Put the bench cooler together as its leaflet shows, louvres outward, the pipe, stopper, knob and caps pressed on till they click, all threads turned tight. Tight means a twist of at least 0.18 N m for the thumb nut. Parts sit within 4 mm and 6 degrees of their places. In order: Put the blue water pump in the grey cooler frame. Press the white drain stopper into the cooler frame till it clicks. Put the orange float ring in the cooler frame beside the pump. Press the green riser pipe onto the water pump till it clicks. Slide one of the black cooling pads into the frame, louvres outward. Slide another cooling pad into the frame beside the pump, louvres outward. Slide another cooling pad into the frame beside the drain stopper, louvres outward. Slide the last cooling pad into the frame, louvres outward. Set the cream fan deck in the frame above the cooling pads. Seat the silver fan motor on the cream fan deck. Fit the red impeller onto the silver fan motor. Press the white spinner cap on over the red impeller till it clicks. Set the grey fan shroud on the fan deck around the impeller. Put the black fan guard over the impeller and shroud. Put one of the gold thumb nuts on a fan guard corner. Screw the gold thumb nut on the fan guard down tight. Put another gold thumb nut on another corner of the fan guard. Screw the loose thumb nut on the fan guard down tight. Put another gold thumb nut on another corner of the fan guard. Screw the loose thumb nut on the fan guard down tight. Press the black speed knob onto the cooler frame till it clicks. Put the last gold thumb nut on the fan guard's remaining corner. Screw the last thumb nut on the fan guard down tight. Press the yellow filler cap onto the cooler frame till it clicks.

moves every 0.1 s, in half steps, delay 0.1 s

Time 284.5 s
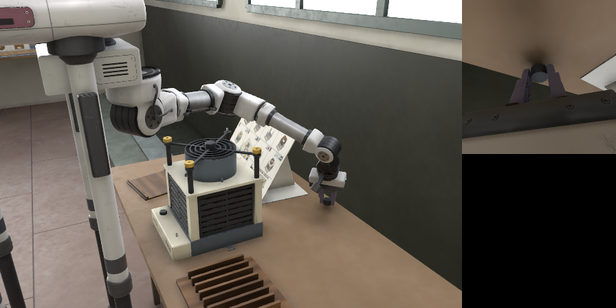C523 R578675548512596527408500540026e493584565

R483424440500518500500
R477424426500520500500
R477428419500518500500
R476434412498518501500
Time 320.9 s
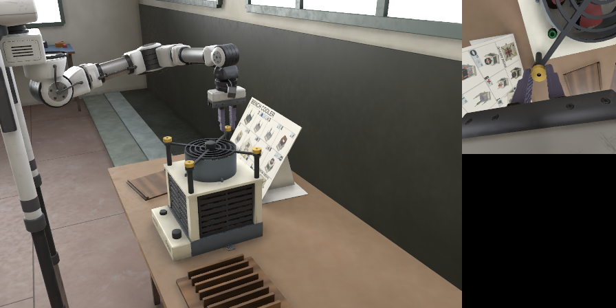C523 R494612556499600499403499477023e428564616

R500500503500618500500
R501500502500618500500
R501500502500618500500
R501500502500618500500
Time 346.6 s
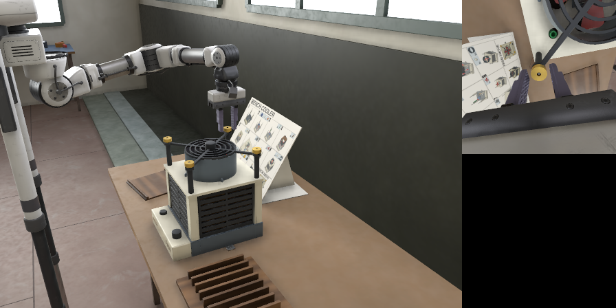C523 R494613556499600500423499436035e428563616

R500498500499380498500
R501500502500380500500
R500500500500380500500
R500500500500382500500e499490498
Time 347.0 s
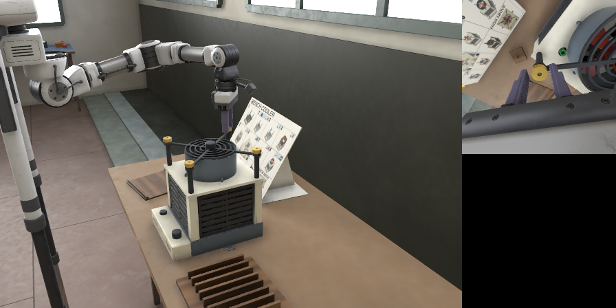C523 R494613556499600499498499400035e428560616

R500500500500382500500
R500500500500380500500
R500500500500380500500
R500500500500380500500
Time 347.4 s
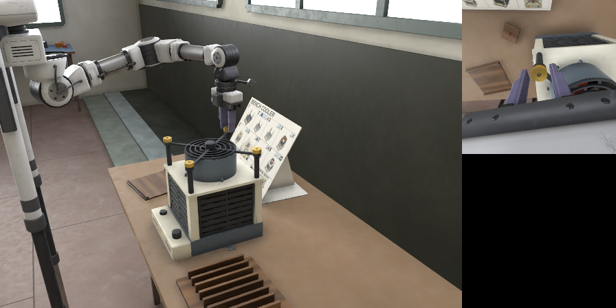C523 R494612556499600499573500432035e427557615

R501500502500380500500
R500498500500380500500
R500500500500388500479
R500500500500424500500
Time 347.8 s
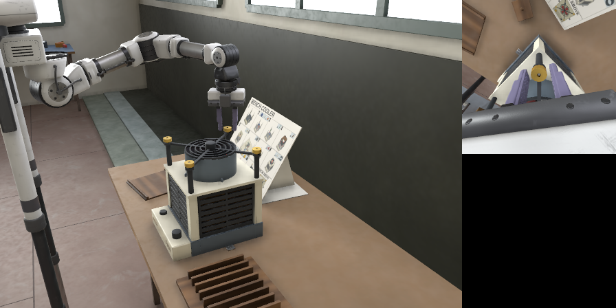C523 R494613556499600499600501508035e426552615

R500500500500474500500
R500500500500540500500e502514503
R500500500500592500500
R501500502500618500500
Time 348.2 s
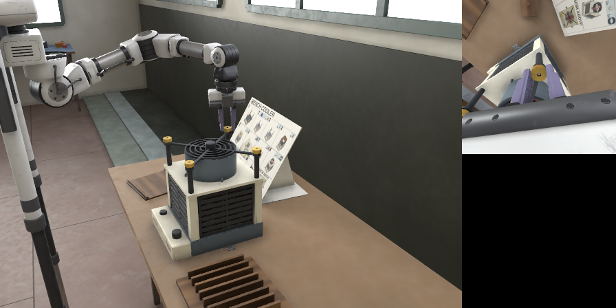C523 R494612556499600499600501492025e426554615

R500500500500624500500
R500500500500626500500
R499500498500626500500
R500500500500626500500
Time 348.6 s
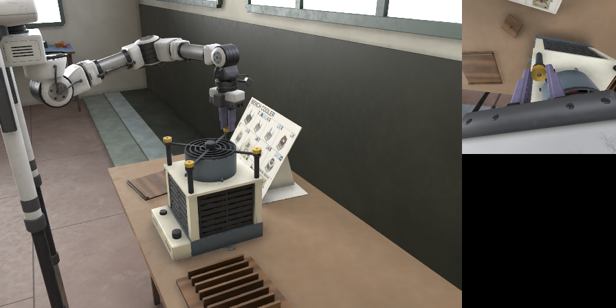C523 R495612556499600499558500418025e427558616

R498500501500626500500
R498500501500626500500
R498500501500618500500
R498500501500578500500
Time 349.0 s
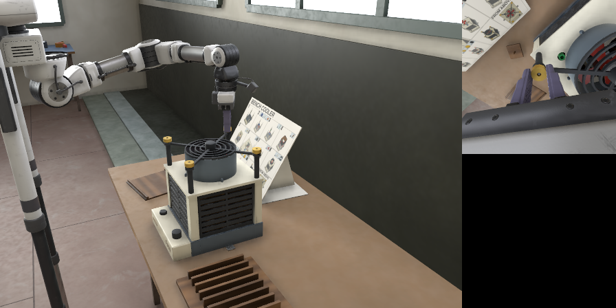C523 R494612556499600499476499403025e428560616

R501500502500534500500
hold
hold
R501502502500548500500e501512502
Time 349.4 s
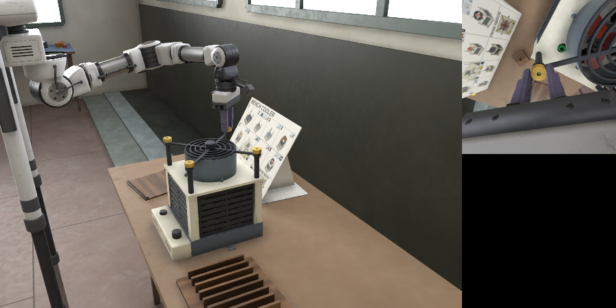C523 R494612556499600499462499408025e428561616

R501502502500598500500
R501502502500622500500
R501500502500624500500
R500500500499626498500
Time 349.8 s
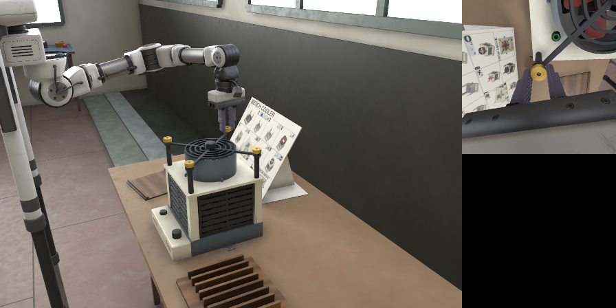C523 R494612556499600499409498459025e428564616

R500500500499626498500
R500500500500626500500
R500500500502626499500
R499500498500628500500
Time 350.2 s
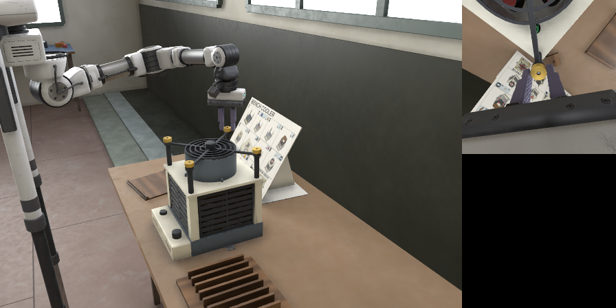C523 R495612556499600499410500543025e428566616

R499500498500620500500
R499500498500578500500e504512499
hold
hold
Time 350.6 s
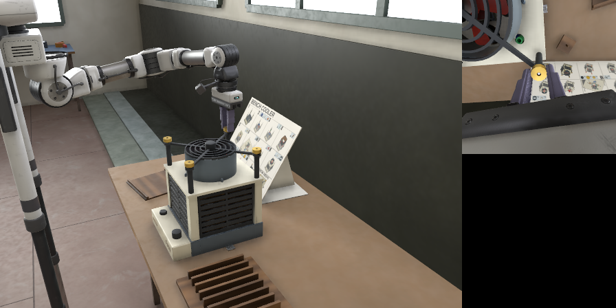C523 R494612556499600499447501584025e429567616

hold
R498502501500544500500
R498502501500584500500
R498500501502604499500
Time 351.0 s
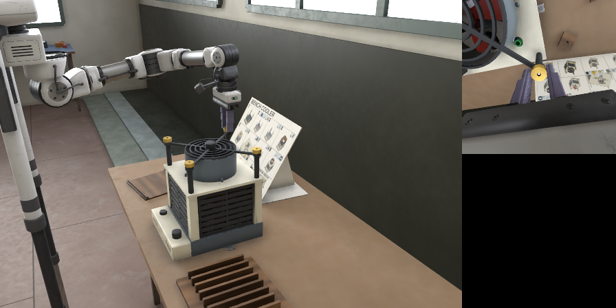C523 R494612556499600498472501596025e429568616

R501500502502604499500
R501500502500604500500
R500500500501598502500
R498500501500564500500
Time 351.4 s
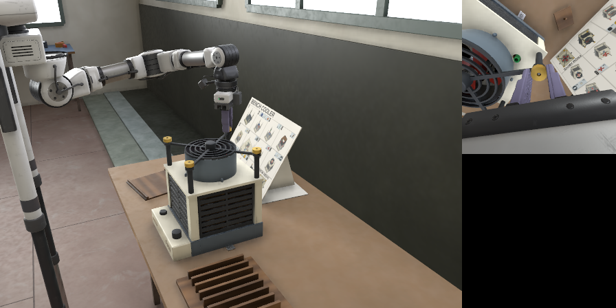C523 R494612556499600499542501591025e429569616

R500500500500526500500
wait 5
R503500500
hold
hold
